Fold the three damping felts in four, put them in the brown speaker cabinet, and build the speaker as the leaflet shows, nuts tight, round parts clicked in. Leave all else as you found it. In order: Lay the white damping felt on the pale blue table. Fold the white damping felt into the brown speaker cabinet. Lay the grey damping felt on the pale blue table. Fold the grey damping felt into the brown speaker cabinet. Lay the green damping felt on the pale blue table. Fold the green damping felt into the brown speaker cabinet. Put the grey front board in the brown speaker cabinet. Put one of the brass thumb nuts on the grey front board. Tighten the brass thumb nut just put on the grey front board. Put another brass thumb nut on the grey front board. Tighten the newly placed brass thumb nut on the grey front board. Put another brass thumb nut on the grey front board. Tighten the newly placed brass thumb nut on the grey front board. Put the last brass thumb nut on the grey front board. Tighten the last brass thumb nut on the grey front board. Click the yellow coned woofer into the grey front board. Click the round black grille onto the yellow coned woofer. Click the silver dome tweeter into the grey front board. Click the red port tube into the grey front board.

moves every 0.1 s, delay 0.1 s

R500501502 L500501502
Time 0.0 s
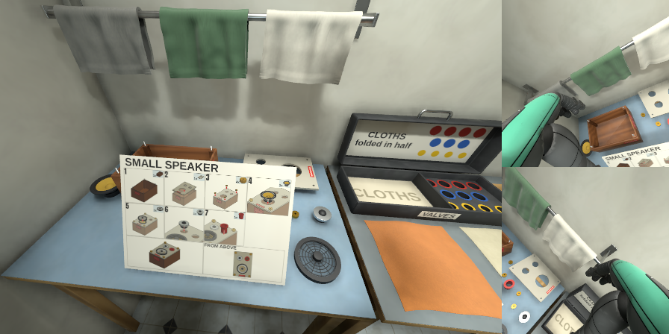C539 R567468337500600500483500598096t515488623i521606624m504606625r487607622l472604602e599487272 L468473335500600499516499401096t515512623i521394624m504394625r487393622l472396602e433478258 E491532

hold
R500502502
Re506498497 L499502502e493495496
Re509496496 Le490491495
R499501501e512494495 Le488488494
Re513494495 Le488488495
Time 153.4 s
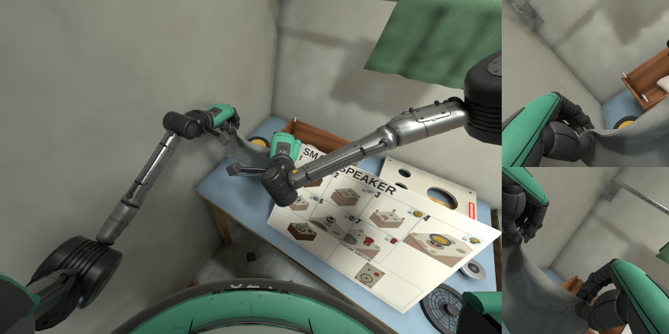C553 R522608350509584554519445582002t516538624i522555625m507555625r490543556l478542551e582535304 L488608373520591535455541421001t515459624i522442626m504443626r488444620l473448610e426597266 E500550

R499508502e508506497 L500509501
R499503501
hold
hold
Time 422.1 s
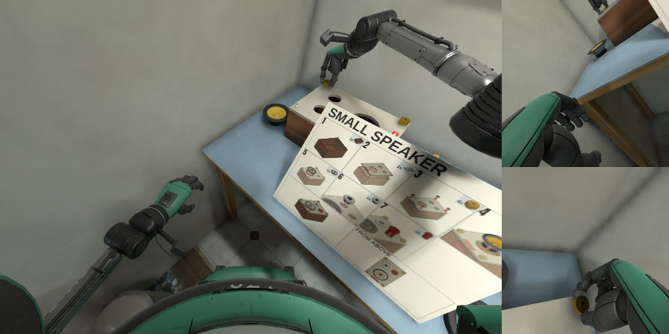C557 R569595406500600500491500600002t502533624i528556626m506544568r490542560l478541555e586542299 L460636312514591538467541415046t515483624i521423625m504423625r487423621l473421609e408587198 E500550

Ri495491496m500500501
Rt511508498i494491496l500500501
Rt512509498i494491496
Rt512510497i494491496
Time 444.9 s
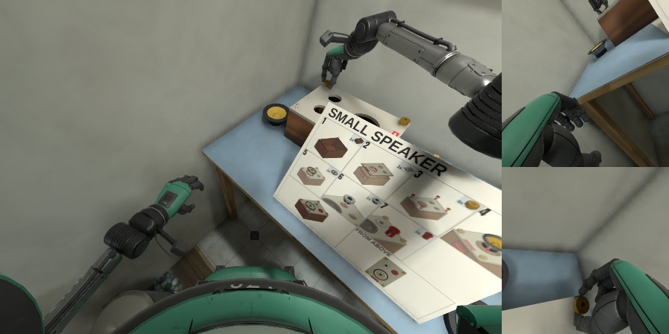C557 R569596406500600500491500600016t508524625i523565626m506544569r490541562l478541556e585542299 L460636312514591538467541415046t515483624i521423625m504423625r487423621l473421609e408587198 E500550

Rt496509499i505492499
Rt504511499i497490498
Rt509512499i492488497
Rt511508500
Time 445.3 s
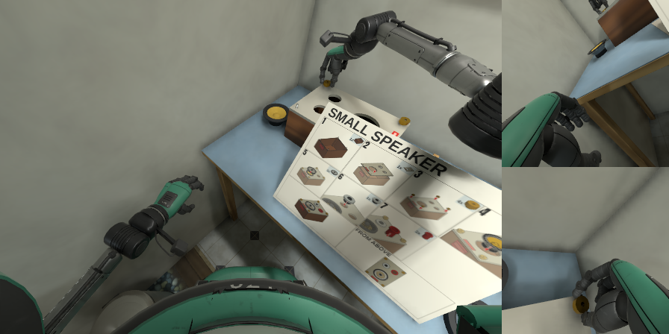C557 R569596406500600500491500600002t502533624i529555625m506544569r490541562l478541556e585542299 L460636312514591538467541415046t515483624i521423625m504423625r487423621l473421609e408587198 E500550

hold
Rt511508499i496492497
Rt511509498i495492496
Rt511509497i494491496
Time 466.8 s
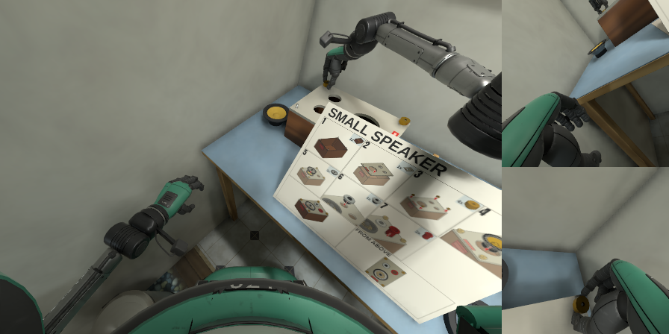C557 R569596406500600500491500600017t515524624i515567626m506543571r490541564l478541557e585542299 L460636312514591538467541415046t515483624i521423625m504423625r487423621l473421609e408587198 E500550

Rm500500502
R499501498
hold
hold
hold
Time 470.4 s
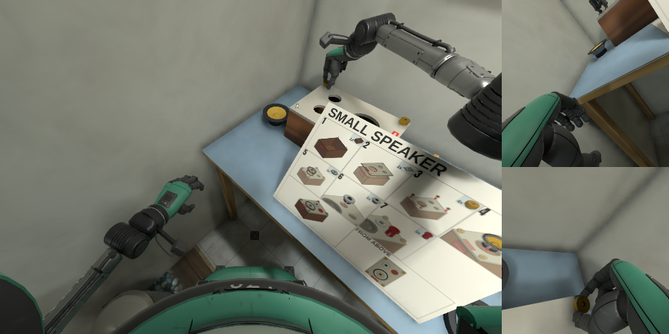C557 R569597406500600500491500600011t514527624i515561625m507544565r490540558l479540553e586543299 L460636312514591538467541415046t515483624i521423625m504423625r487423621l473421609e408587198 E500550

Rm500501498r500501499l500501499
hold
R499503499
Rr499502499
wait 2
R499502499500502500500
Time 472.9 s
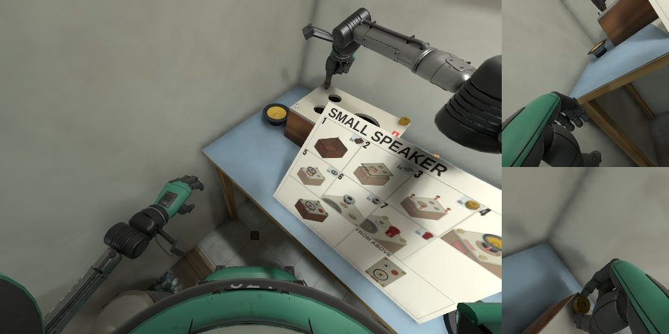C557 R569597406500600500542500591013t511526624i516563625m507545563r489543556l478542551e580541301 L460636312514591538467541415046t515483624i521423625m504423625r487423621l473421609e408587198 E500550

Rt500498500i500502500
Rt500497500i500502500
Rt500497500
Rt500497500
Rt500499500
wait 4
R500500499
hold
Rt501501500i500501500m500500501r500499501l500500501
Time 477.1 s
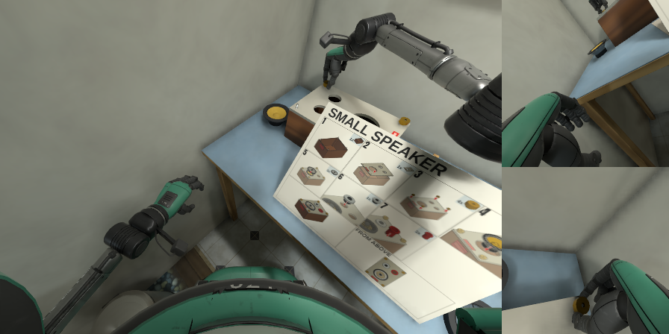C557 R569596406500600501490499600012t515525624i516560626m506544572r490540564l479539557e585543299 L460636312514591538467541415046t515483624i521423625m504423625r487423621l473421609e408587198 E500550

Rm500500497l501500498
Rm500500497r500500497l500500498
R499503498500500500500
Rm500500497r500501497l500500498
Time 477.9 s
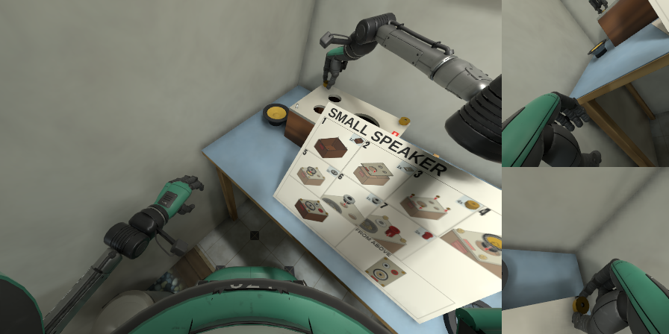C557 R569596406500600501490499600012t515525624i516560626m506544564r490541558l478540552e585543299 L460636312514591538467541415046t515483624i521423625m504423625r487423621l473421609e408587198 E500550

R499502498500504500500m500501498r500501499l500501499
R499502498500512500500
R499502498500520500500
R499502498499524500500t503514497r499501499l500501500
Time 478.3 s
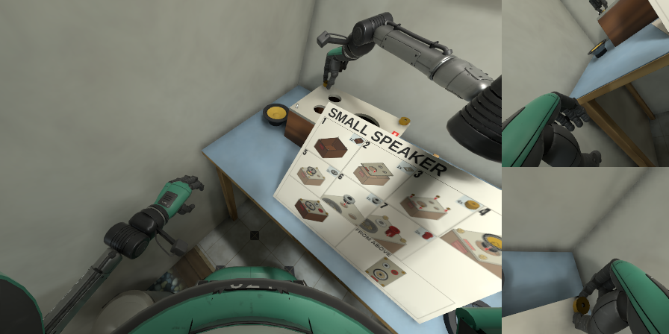C557 R569596406500600501497499600012t513525624i517560626m506545563r490542557l478541551e586543299 L460636312514591538467541415046t515483624i521423625m504423625r487423621l473421609e408587198 E500550

R500502498499525500500
R500502499500526499500
R501502499500522499500
R501502498500513499500t506513497
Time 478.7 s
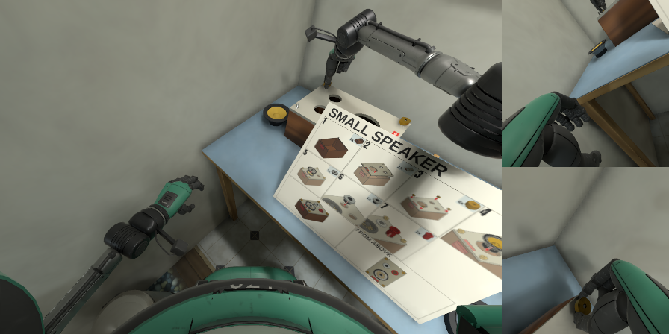C557 R568597406500600501535499594011t512526624i517559626m506545562r489543556l478542551e583542300 L460636312514591538467541415046t515483624i521423625m504423625r487423621l473421609e408587198 E500550

hold
hold
R500500499500500500500t507511498i501488496
Rt503505499i500495498
Rt499500500i500501500
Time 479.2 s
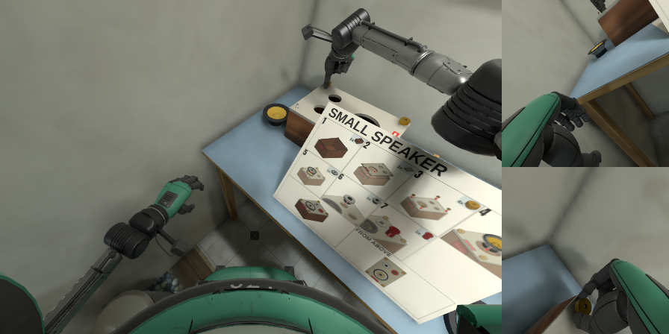C557 R568597407500600501540499591011t512526624i517559626m506545562r489543556l478542551e580542301 L460636312514591538467541415046t515483624i521423625m504423625r487423621l473421609e408587198 E500550

Rt500499500i500501500
Rt500499500i500502500
Rt501498500i500502500
Rt500496500i499505500m500500501r500500501
Rt502496500i499509499m500499505r501498503l500500503
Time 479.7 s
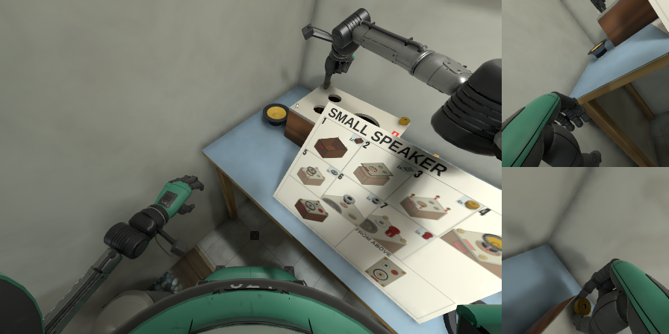C557 R568597407500600501541499591015t511523624i517562626m506545562r489543556l478542551e580542301 L460636312514591538467541415046t515483624i521423625m504423625r487423621l473421609e408587198 E500550

Rt502498500i498507499m500498507r500498506l501498505
Rt503502500i499503499m500498508r500499504l501497506
Rt502504500i499500500m500500506l501498504
Rt501504500m500501504r500500502l500500502
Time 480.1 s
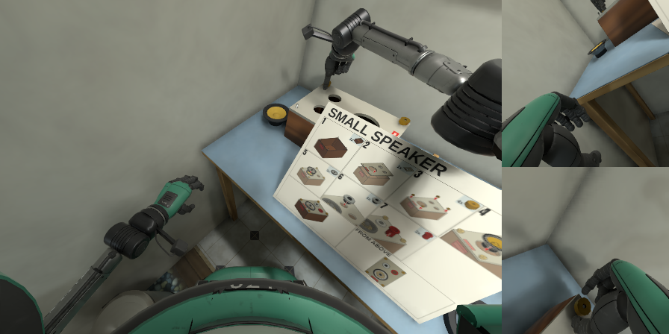C557 R568597407500600501541499591021t513521624i516569625m506543569r490541561l478540556e580542301 L460636312514591538467541415046t515483624i521423625m504423625r487423621l473421609e408587198 E500550

Rm500500502l500500502
Rm500500502r500500502
Rt501501500r500500502
Rr500500502l501500501
Rt501502500r500500502
R499500498500492500500
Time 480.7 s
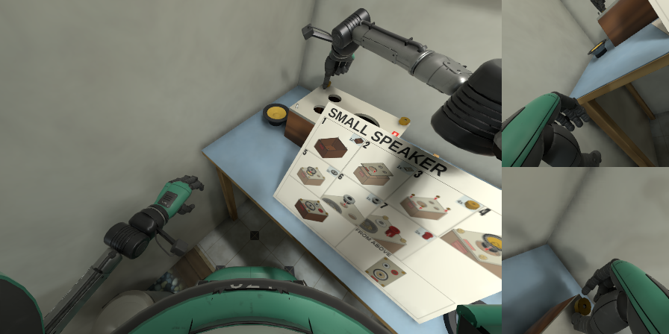C557 R568597407500600501541499591017t515524624i515569625m507543574r490541565l478539559e580542301 L460636312514591538467541415046t515483624i521423625m504423625r487423621l473421609e408587198 E500550

R499501498500483500500
R500501498500477500500
R500500498500476500500
R500500498500475500500
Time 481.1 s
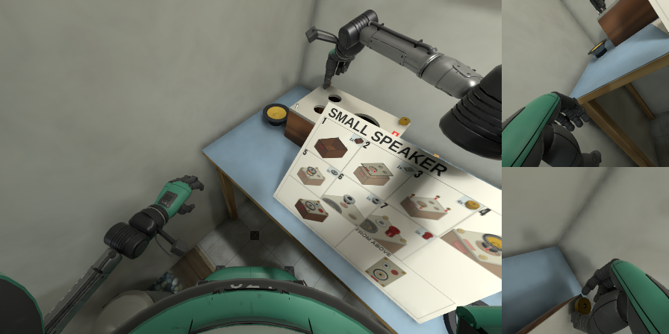C557 R568597406500600501522499598016t516525625i515569625m507543574r490541566l479539560e584543299 L460636312514591538467541415046t515483624i521423625m504423625r487423621l473421609e408587198 E500550

R500501498500476500500
R501501499500483500500
Rt498501500
Rt497501499
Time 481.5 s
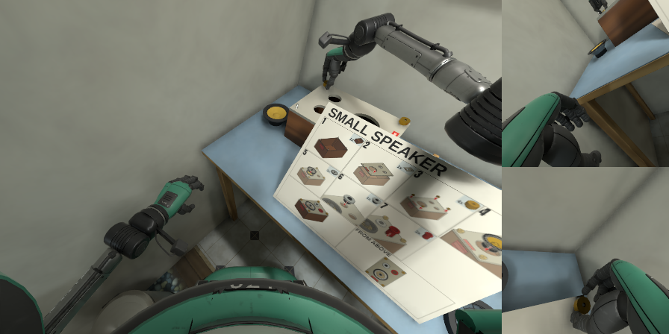C557 R568596406500600501492499600016t517525625i515569625m507543574r490541566l479539560e586544298 L460636312514591538467541415046t515483624i521423625m504423625r487423621l473421609e408587198 E500550

hold
Rt497502499
R499500498
hold
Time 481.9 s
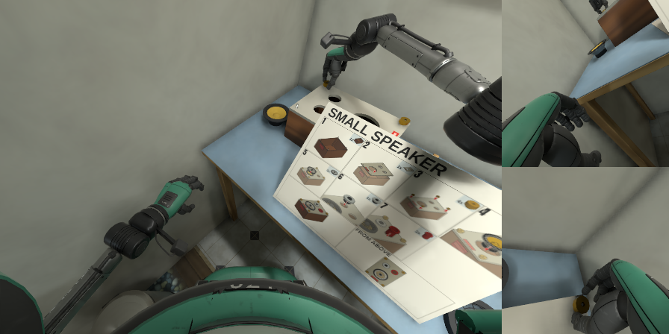C557 R569597406500600501489499599017t515524624i515569625m507543574r490541566l479539560e585544298 L460636312514591538467541415046t515483624i521423625m504423625r487423621l473421609e408587198 E500550

hold
Rt501500500i500498500
Rt501499501i500495500
Ri500495500
Rt501499500i500495500
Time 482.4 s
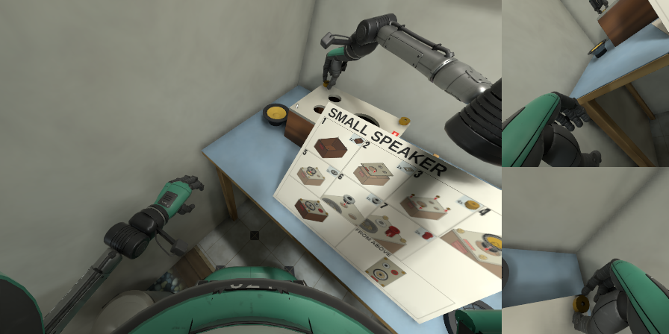C557 R569597406500600501490499599016t514525624i515567626m507543574r490541566l479539560e586545298 L460636312514591538467541415046t515483624i521423625m504423625r487423621l473421609e408587198 E500550

Ri500495500
Ri500495500
Rt500502500i500498499
R499501498t501507499i501494498m500500499r500500499l500500499
R499502498t501511498i502491497m500500497r500500497l500500497
Rl501500497
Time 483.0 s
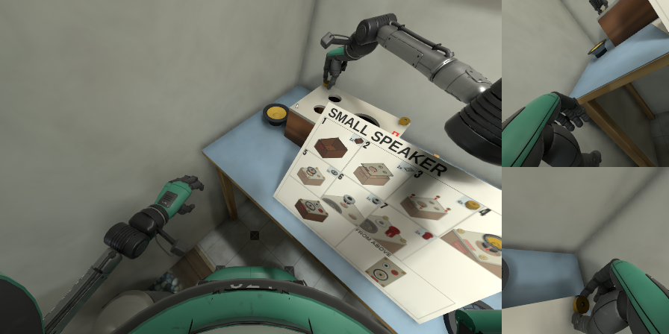C557 R569597406499600501490499599013t515525624i515562625m507543574r490541566l479539560e586545298 L460636312514591538467541415046t515483624i521423625m504423625r487423621l473421609e408587198 E500550

R499502499t501508499i501492498m500500497r500500497
R499503499t501509498i501490497m500500497r500500497l501501498
Rt501510498i501489497m500500497l500500498
Rt501512497i501488496m500500497r500500497l500500498
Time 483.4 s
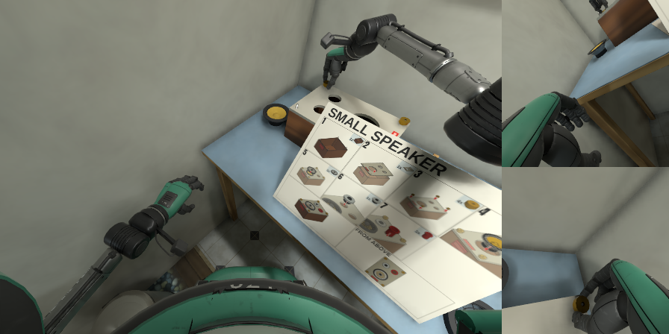C557 R569597406499600501490499599012t515526624i516561625m507543570r490540562l479540556e586545299 L460636312514591538467541415046t515483624i521423625m504423625r487423621l473421609e408587198 E500550

R499502499t501513497i502487496m500500497l500500498
Rm500500497r500501497l500501498
Rm500500497l500501498
Rm500500497r500501498l500501498
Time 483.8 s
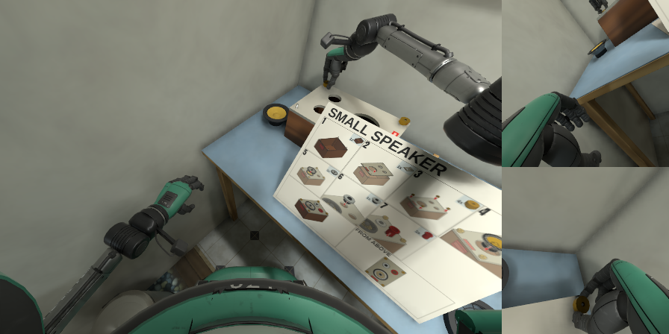C557 R569597406499600501490499599011t514526624i516561625m507544566r490541558l478540553e586545299 L460636312514591538467541415046t515483624i521423625m504423625r487423621l473421609e408587198 E500550

hold
Rm500501498r500501499l500501499
R499503498
hold
hold
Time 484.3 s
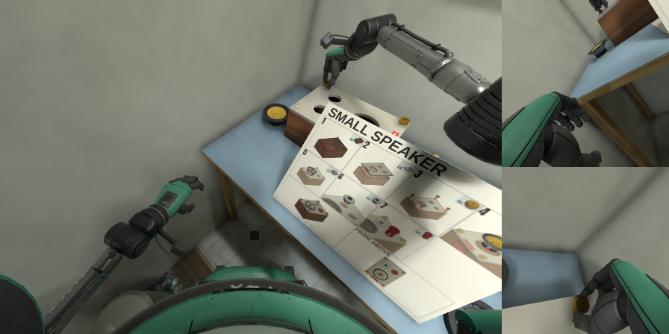C557 R569597406499600501490499599012t514526624i516561625m507544563r490542556l478542551e586545298 L460636312514591538467541415046t515483624i521423625m504423625r487423621l473421609e408587198 E500550

R499503499500503500500
R499502499500512500500
R499502498500521500500
R500502498500525500500
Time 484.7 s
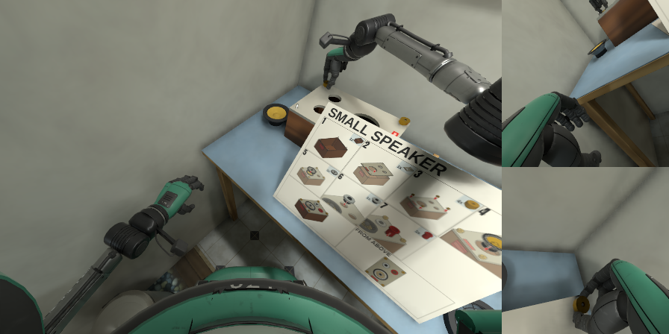C557 R569597406499600501496499600012t513526624i516561625m507545563r490542556l478542551e586545299 L460636312514591538467541415046t515483624i521423625m504423625r487423621l473421609e408587198 E500550

R500502499500525499500t506513497r499501499
R500502499500525499500
R499502498500522500500
R499502498500513500500
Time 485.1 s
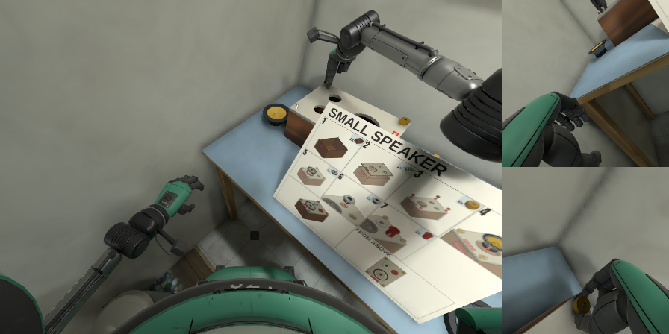C557 R569597406500600501530499595012t512526624i516561625m507545563r490543556l478542551e583544300 L460636312514591538467541415046t515483624i521423625m504423625r487423621l473421609e408587198 E500550

hold
R500502498
hold
R499500499500500500500t504507499i500493498
Rt501501500i500499500
Rt500499500i500501500
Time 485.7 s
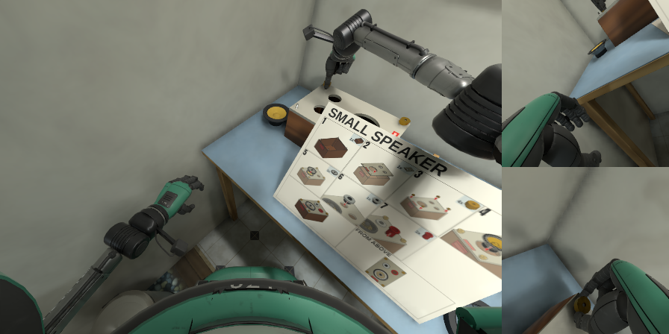C557 R569597406499600501540499592012t512526624i516561626m507545563r489543556l478542551e581543300 L460636312514591538467541415046t515483624i521423625m504423625r487423621l473421609e408587198 E500550

Rt500499500i500502500
Rt500498500i500502500
Rt500497500i500502500
Rt500497500i500502500
Rt500497500
Rt500497500
hold
Rt500499500
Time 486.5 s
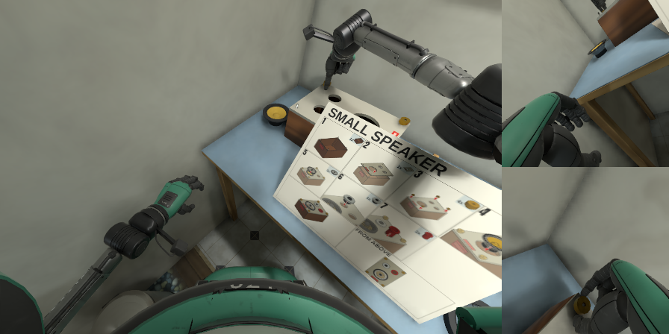C557 R569597406499600501540499592019t512521624i516565626m507545563r489543556l478542551e581543300 L460636312514591538467541415046t515483624i521423625m504423625r487423621l473421609e408587198 E500550

Rt500501500
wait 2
R499500499500496500500
R499500499500487500500
R499501498500480500500t501501500i500503500m500499503r500499502l500499502
R500501498500477500500t502502500m500499507r500499504
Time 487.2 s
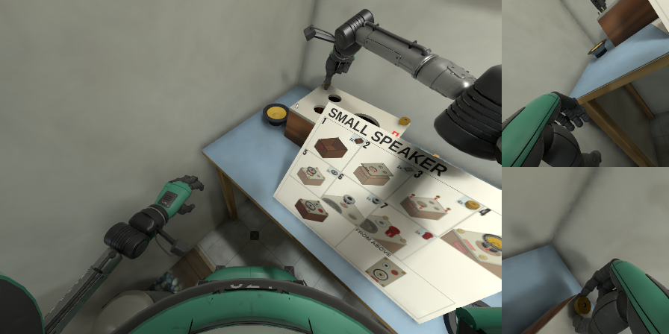C557 R568597406499600501533499594018t512522624i516565626m507545563r489543556l478542551e583544300 L460636312514591538467541415046t515483624i521423625m504423625r487423621l473421609e408587198 E500550

R500500498500476500500t502503501i499503500m500498507l501497504
R500500499500475500500m499500505l501498503
R499501499500479500500t501502500r500500502
R499501499500488500500m500501501r500500502l501500502
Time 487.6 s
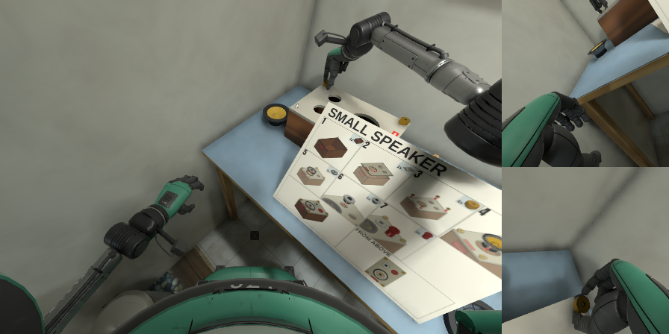C557 R568596406499600501499499600017t514524625i515569626m507543570r490542560l478539555e586545298 L460636312514591538467541415046t515483624i521423625m504423625r487423621l473421609e408587198 E500550

hold
Rr500500502
Rr500499501
hold
Rr500499501
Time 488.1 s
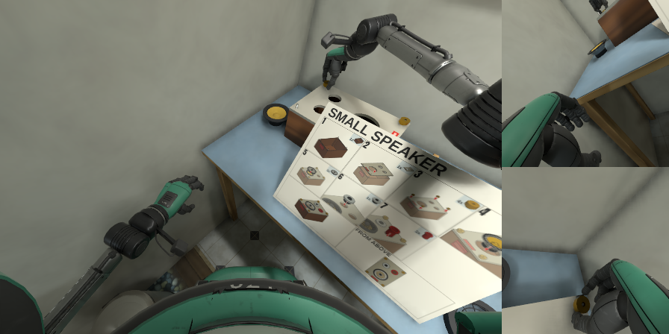C557 R569597406499600501489499599017t515525624i515569626m507543571r490541563l479539557e585545298 L460636312514591538467541415046t515483624i521423625m504423625r487423621l473421609e408587198 E500550

Rt499501500
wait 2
Ri500494500m500500504r500500503l500500503
Rt500501500
Rt500501500i500493500l500500502
Rt500501500i501493500
Ri501493500
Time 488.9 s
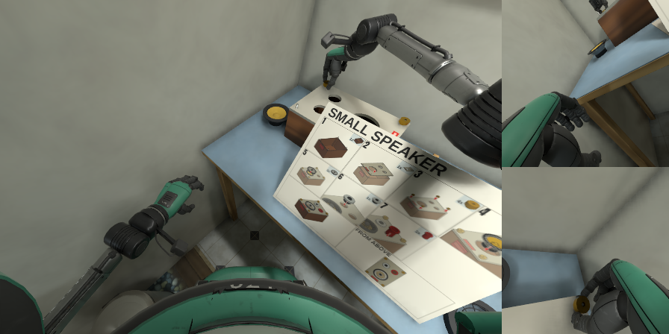C557 R569596406499600501489499599014t515525625i515564626m507543574r490540566l479539560e585545298 L460636312514591538467541415046t515483624i521423625m504423625r487423621l473421609e408587198 E500550

Rt500505499i501495498m499500499
R499502498t500510498i501491496m500500497r500500497l500500498
Rt501515497i502487495l501500497
Rm500500497r500500497
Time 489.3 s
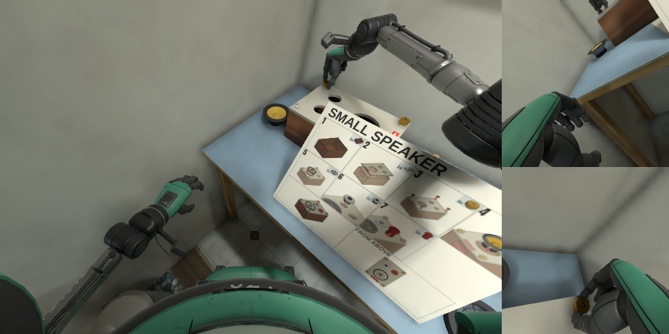C557 R569597406499600501489499599012t515525624i515561625m506544573r490540565l478539559e586545298 L460636312514591538467541415046t515483624i521423625m504423625r487423621l473421609e408587198 E500550

R500502499t501514497m500500497r500500497l501501497
Ri502486496m500500497r500500497
Rm500500497r500500497l501501498
Rm500500497r500500497l500500498
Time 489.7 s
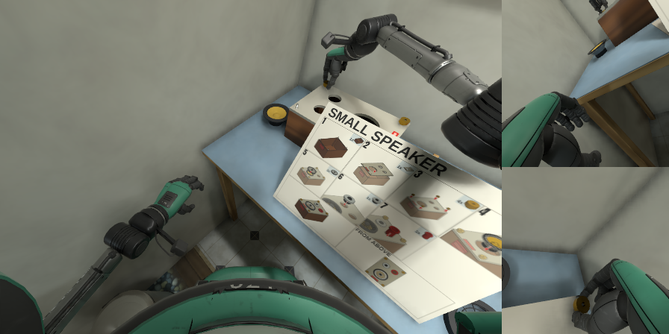C557 R569596406499600501489499599011t515526625i515561626m507544569r490540561l479540555e585545298 L460636312514591538467541415046t515483624i521423625m504423625r487423621l473421609e408587198 E500550

hold
Rm500500497r500501497l500500498
hold
Rm500500497l500501498
hold
Rm500501498r500501499l500501499
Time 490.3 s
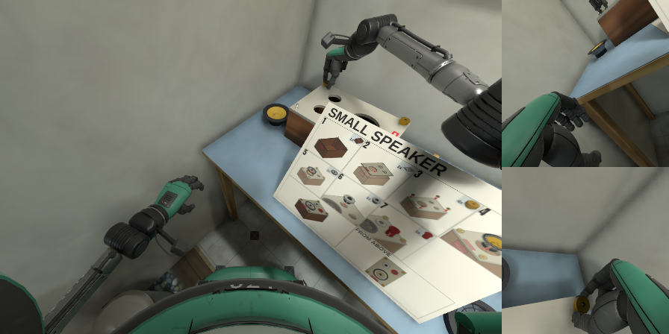C557 R569596406499600501489499599012t515526625i515561626m507544565r490541557l479540552e585546298 L460636312514591538467541415046t515483624i521423625m504423625r487423621l473421609e408587198 E500550

hold
hold
R499503499500504500500
R499503499500513500500
R500502499500521500500
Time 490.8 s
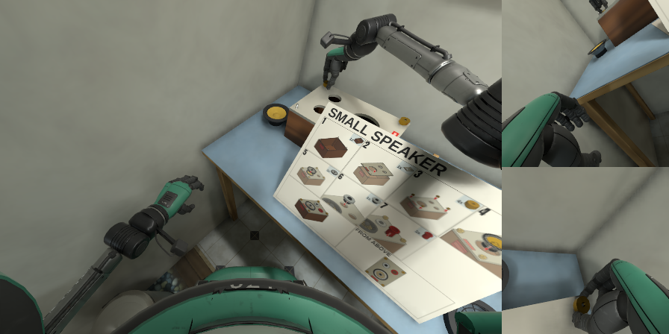C557 R569597406499600501493499600012t514526625i515561626m507545563r490542556l478541551e585545299 L460636312514591538467541415046t515483624i521423625m504423625r487423621l473421609e408587198 E500550

R500502499500524499500
R500502499500525499500
R500502499501525500500t506514496r499501499l500501500
R501502498501522500500
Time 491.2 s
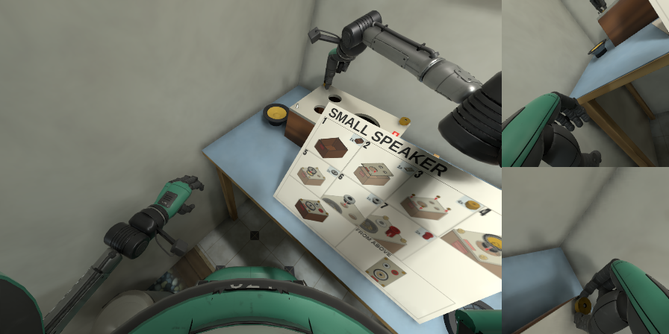C557 R568597406499600501525499597012t511526624i516560626m507545563r490542556l478541551e584545299 L460636312514591538467541415046t515483624i521423625m504423625r487423621l473421609e408587198 E500550

R501502498500513499500
hold
Rt508513497
R500502498500501500500
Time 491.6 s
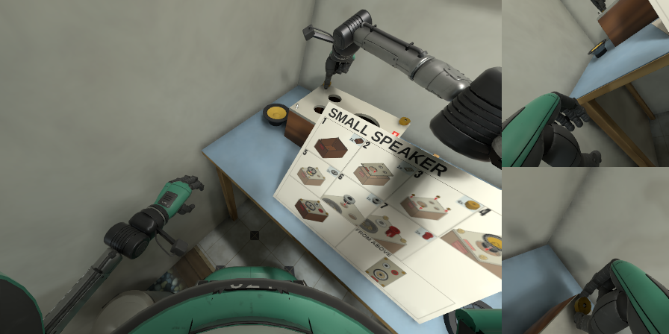C557 R568597406499600502539498592011t512526624i516560626m507545563r489543556l478542551e581544300 L460636312514591538467541415046t515483624i521423625m504423625r487423621l473421609e408587198 E500550

hold
hold
Rt505508499i501493498e500510498
Rt500501500i500499500
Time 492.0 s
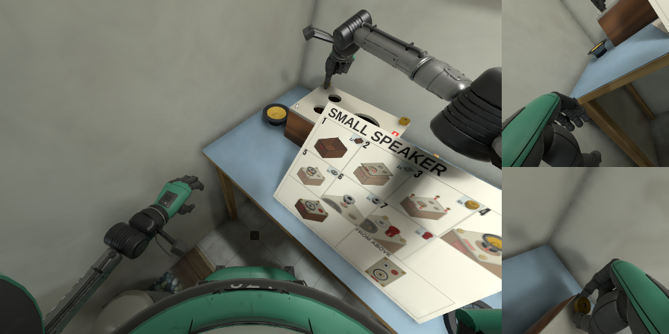C557 R568597406499600502540498592011t513526624i516560626m507545563r489543556l478542551e581544300 L460636312514591538467541415046t515483624i521423625m504423625r487423621l473421609e408587198 E500550

Rt500499500i500501500
Rt500498500i500501500
Rt500498500i500502500
Rt500497500i500502500
Rt499494500i499504499
hold
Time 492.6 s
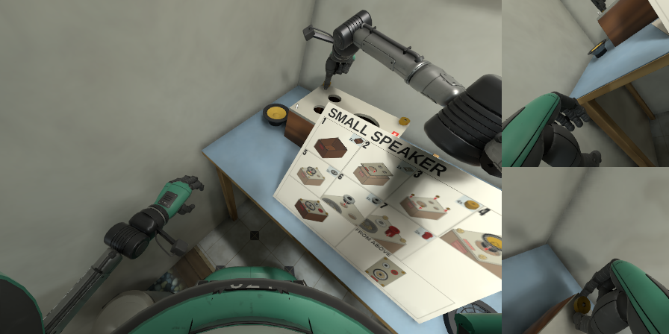C557 R569597406499600502540499592014t513525624i516563626m507545563r489543556l478542551e581547300 L460636312514591538467541415046t515483624i521423625m504423625r487423621l473421609e408587198 E500550

Rt500493500i500502500
Rt500494500
hold
hold
